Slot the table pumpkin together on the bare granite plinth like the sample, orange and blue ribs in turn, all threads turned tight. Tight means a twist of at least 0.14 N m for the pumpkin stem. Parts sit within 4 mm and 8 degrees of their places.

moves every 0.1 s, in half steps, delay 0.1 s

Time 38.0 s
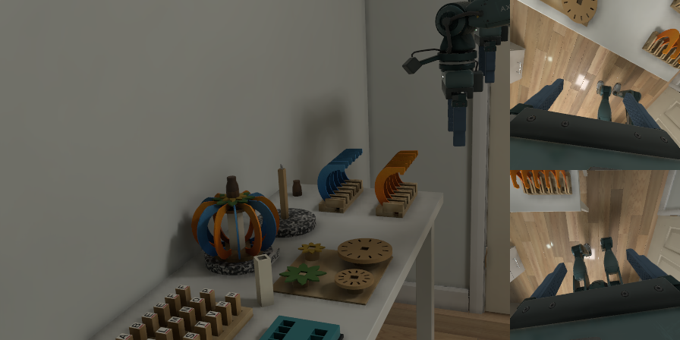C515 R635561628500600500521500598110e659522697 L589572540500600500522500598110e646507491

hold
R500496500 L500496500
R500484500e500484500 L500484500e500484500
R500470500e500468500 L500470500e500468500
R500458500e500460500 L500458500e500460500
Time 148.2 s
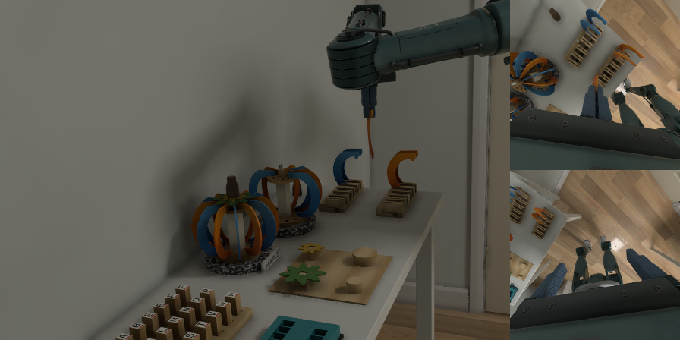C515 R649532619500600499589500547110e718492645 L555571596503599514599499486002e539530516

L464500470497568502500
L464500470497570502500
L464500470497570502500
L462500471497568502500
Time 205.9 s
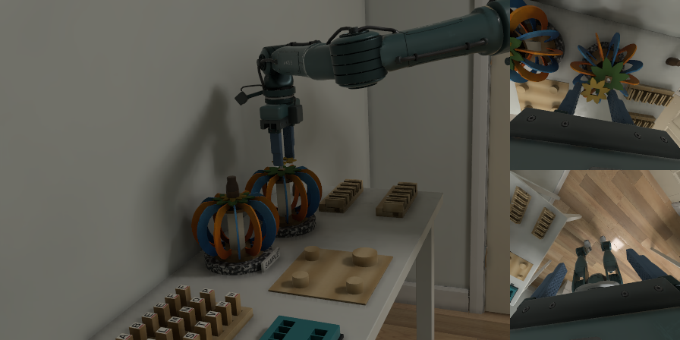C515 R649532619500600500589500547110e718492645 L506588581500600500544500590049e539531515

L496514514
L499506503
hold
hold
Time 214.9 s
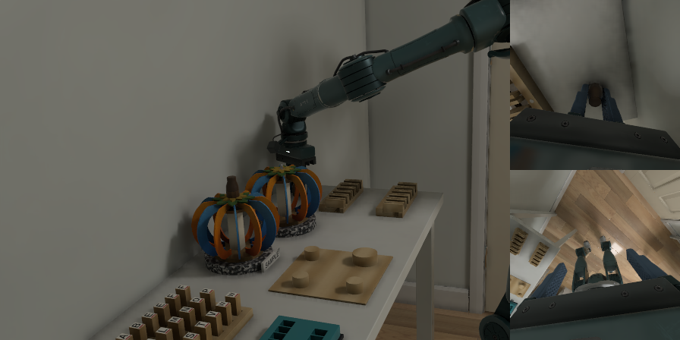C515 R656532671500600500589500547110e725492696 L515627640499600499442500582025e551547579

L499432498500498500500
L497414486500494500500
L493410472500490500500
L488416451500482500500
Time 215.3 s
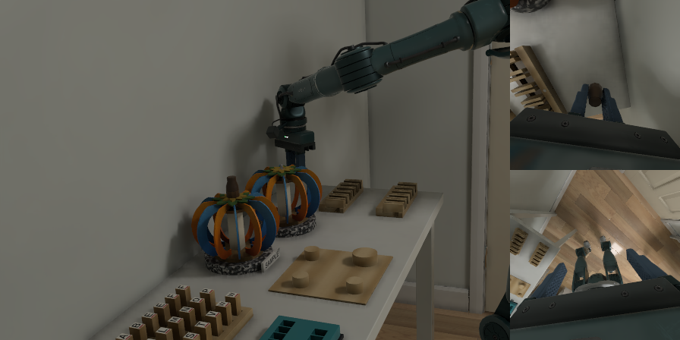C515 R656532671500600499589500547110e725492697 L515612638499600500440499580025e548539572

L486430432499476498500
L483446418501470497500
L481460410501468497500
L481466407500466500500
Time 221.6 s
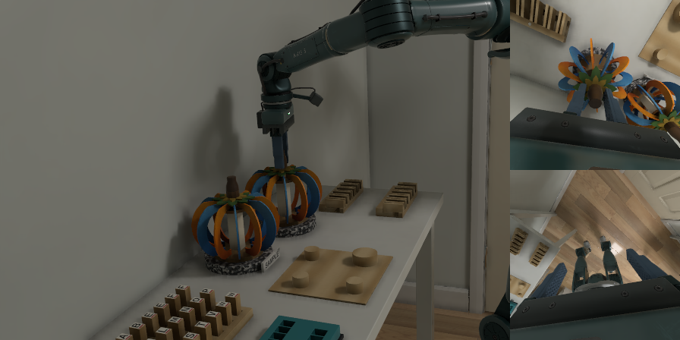C515 R656532671500600500589500547110e725492696 L506592584500600500496500400033e556516533

L500500500500386500500
L500500500500386500500
L500500500498386501500
L500500500498386501500
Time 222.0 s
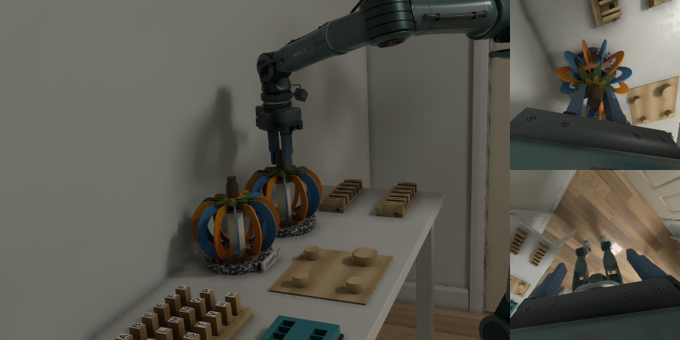C515 R656532671500600500589500547110e725492696 L506592584500600500574500433033e556516533

L500500500500386500500
L500500500500386500500
L500500500500386500500e500506496
L500500500500386500500
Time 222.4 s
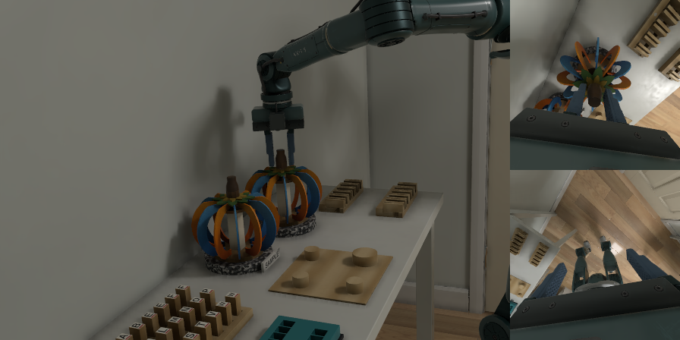C515 R656532671500600500589500547110e725492696 L506592584500600500599500513033e556516533

L498500501498386501500
L500502500498386501500
L500500500501386502500
L500500500500384500500
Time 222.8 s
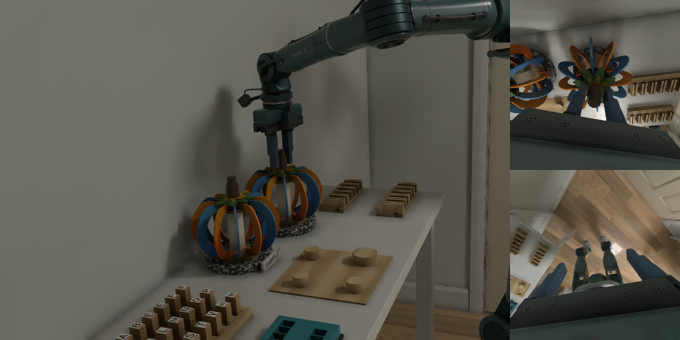C515 R656532671500600499589500547110e725492696 L506592584500600500554500584033e556516533

L500500500500384500500
L500500500500386500500
L500500500500386500500
L500500500500386500500
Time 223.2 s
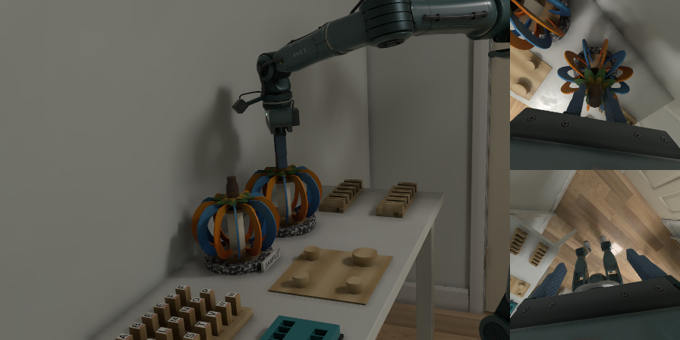C515 R656532671500600500589500547110e725492696 L506592584500600500470500595033e556516533

L500500500500386500500
L500500500498386501500
L500500500498386501500
L500500500501386502500
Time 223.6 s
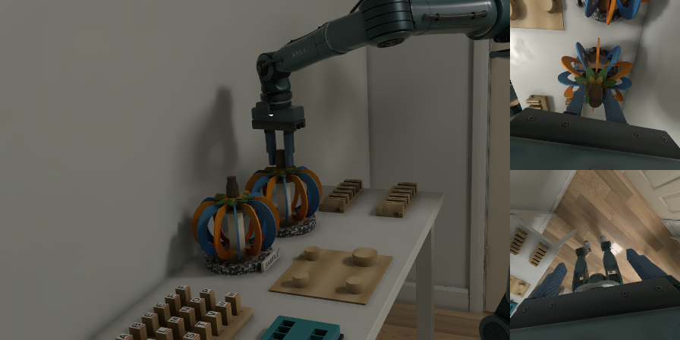C515 R656532671500600500589500547110e725492696 L506592584500600500408500539033e556516534

L500500500501386502500
L500500500500394500500
L500500500500434500500
L500500500500478500487
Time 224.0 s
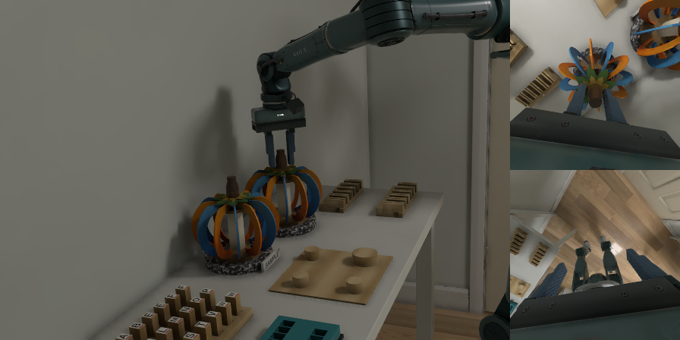C515 R656532671500600500589500547110e725492696 L506592584500600500405500468033e556515533

hold
L500500500500500500500
hold
L501500502500508500500
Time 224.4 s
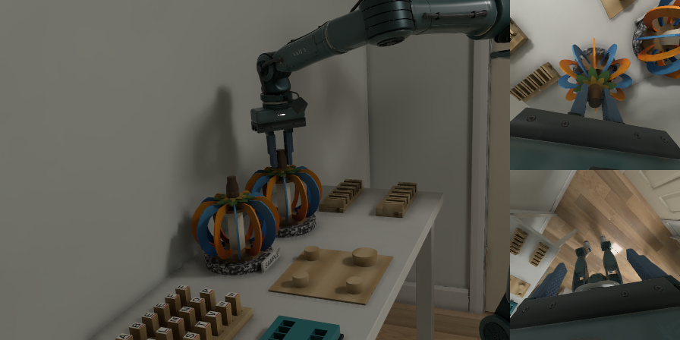C515 R656532671500600500589500547110e725492696 L506592584500600500406500467025e556515533

L501500502500548500494
L501500502500592500500e500508496
L501500502500612500500
L501500502500614500500
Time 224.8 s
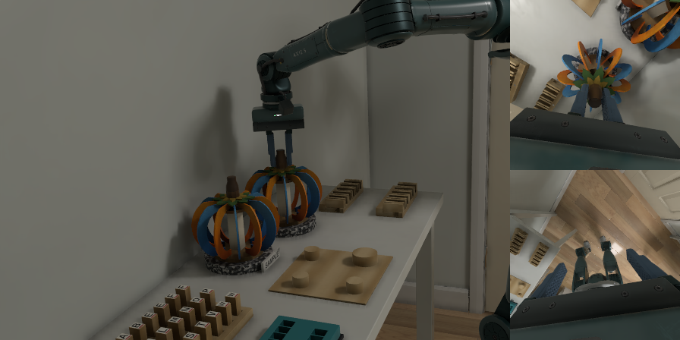C515 R656532671500600500589500547110e725492696 L506592584500600500403500524025e556516533

L503500501500614500500
L503500501501614497500
L503500501501614497500
L503500501500614500500
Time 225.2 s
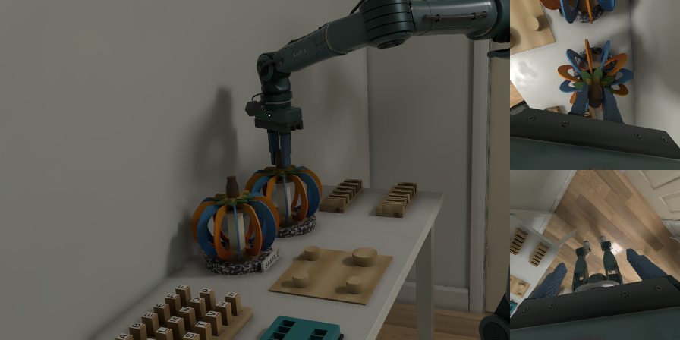C515 R656532671500600500589500546110e725492696 L505592584500600500455500590025e556516533

L503500501500614500500
L503502501499614498500
L503502501499616498500
L502502499499616498500
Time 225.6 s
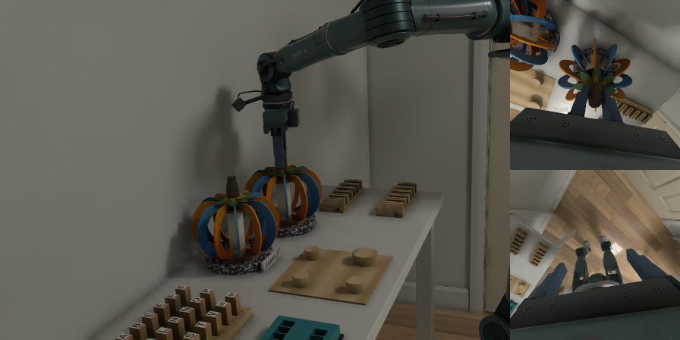C515 R656532671500600500589500547110e725492696 L505592584499600500540500592025e556516533

L502502499499614498500
L502502499499614498500
L502502499499614498500
L502502499499614498500
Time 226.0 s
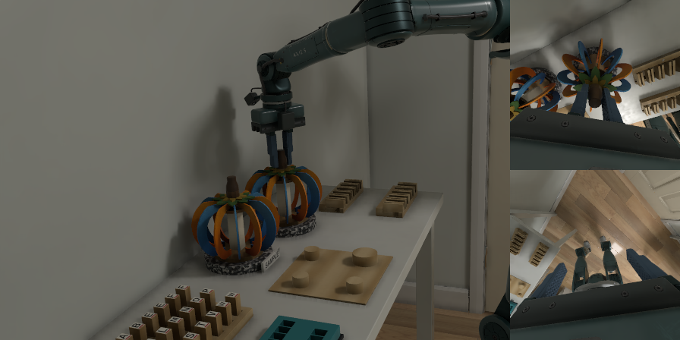C515 R656532671500600500589500547110e725492696 L506592584500600500596500528025e556516533

L502502499500614500500
L502502499502614499500
L502502499499614498500
L502502499499614498500
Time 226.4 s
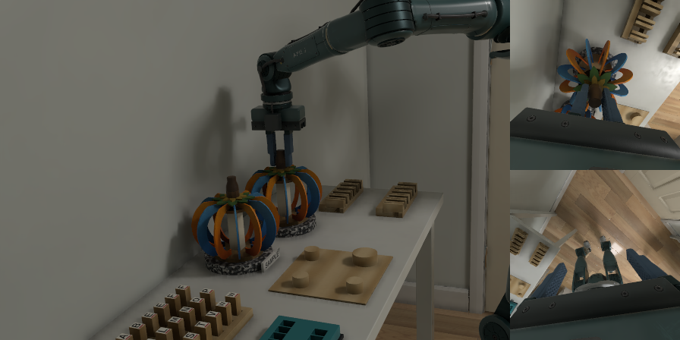C515 R656532671500600500589500547110e725492696 L506592584499600500583501445025e556515533

L502502499499614498500
L500502500500614500500e499506498
L500502500500616500500
L500502500499616498500
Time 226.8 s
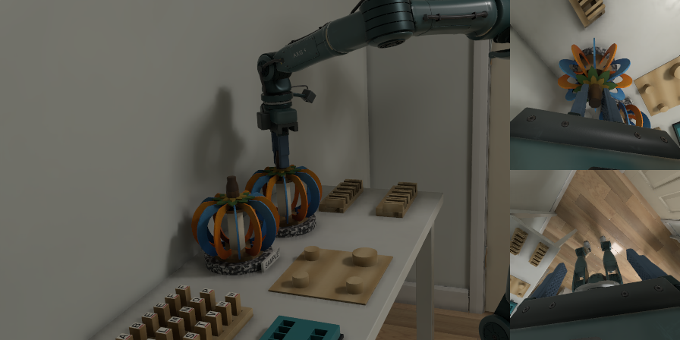C515 R656532671500600500589500546110e725492696 L506592584500600500511500401025e556516533

L500502500499614498500
L500502500500606500500
L500502500500566500500
hold
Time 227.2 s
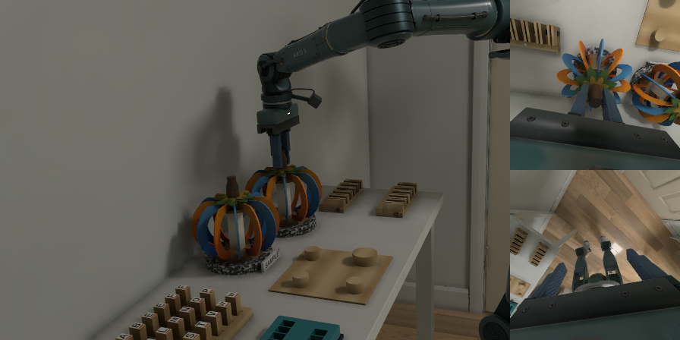C515 R656532671500600500589500547110e725492696 L506592584500600500443500418025e556516533

hold
L500502500500500500500
hold
L500502500500500500510
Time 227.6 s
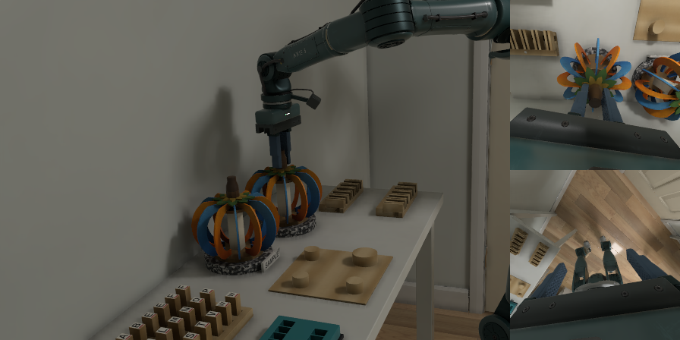C515 R656532671500600500589500547110e725492696 L506592584500600500442500419025e556516533

L500502500500498500508
hold
hold
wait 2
L500498500500452500500
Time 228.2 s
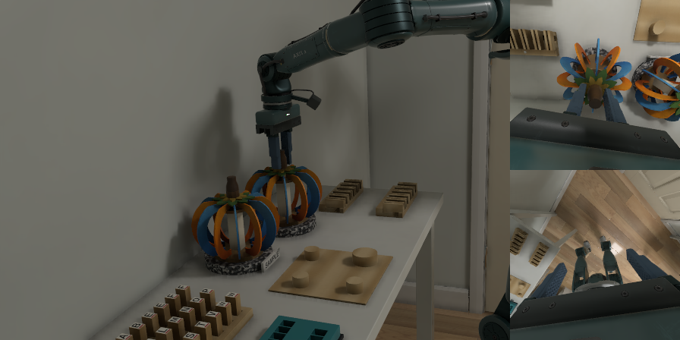C515 R656532671500600500589500547110e725492696 L506592584500600500442500418033e556516533

L500498500500404500500
L500498500500388500500
L500498500500386500500
L500500500500386500500
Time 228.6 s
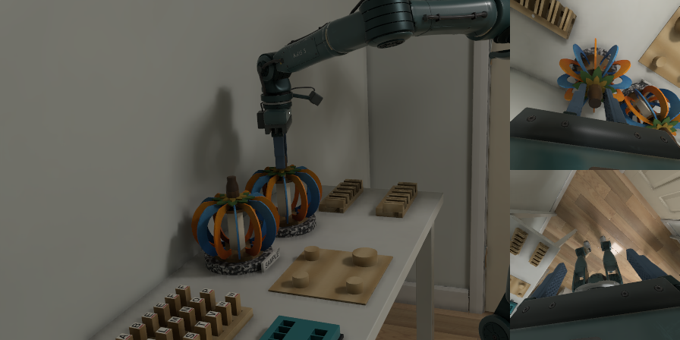C515 R656532671500600500589500547110e725492696 L506592584500600500507500400033e556516533

L500500500498386501500
L500500500498386501500
L500500500500386500500
Re498500501 L500500500501386502500e501506497
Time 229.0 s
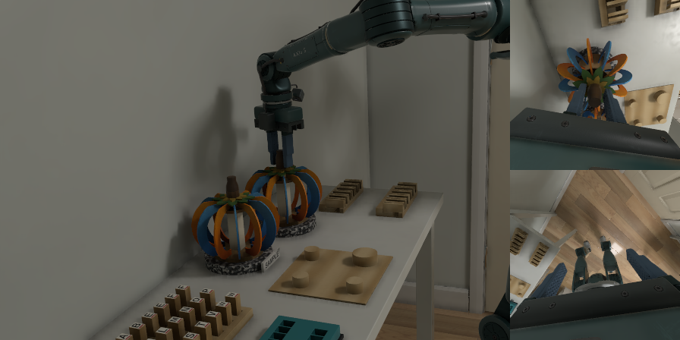C515 R656532671500600500589500547110e725492696 L506592584500600500581500441033e556515533

L500500500500388500500
L499500503500388500500
L500502500498386501500
L500500500500386500500
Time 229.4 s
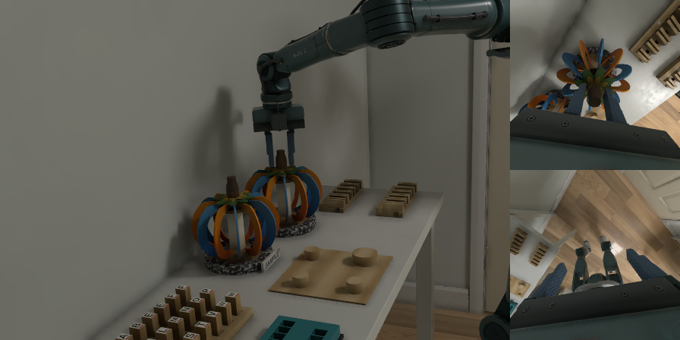C515 R656532671500600500589500546110e725492697 L506592584500600500597500523033e556516533

L500500500500386500500
L499500498500386500500
L500500500500386500500
L500500500500386500500
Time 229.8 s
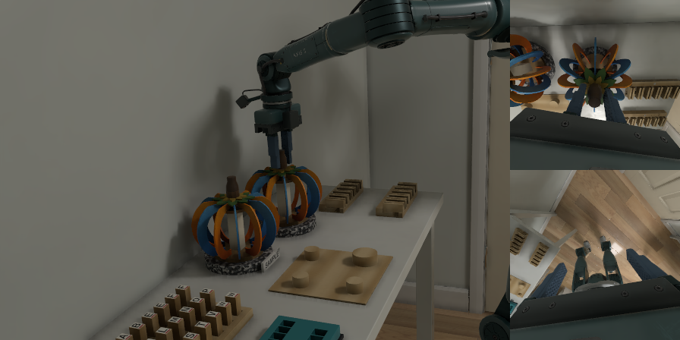C515 R656532671500600500589500547110e725492697 L506592584500600500545500589033e556516533

L500500500500386500500
L500500500500386500500
L500500500498386501500
L500500500498386501500
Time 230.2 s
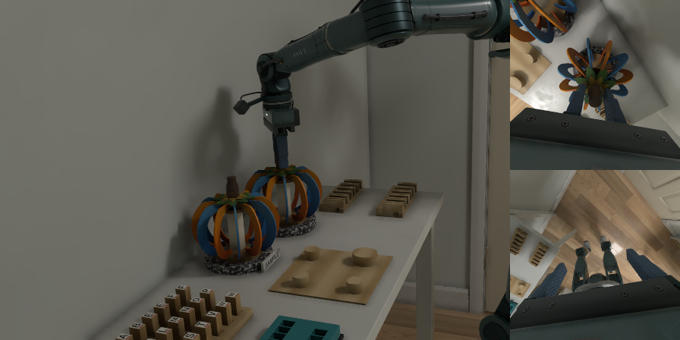C515 R656532671500600500589500547110e725492697 L506592584500600500461500592033e556516533

L500500500500386500500
L500500500501386502500
L500500500501386502500
L500500500500386500500
